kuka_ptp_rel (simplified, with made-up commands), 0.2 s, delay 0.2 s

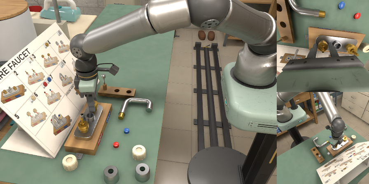R joints -51 58 -50 82 48 62 159, 606 218 73, 0 0 -100, -21 98 0, 40. Torso joints 513. Camera 334 832 644, 14 -77 -62, -99 -17 -1

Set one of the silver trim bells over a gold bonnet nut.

PTP_REL {A1 -0.20, A2 -0.99, A3 -0.48, A4 -0.20, A5 -0.79, A6 0.98, A7 0.09}
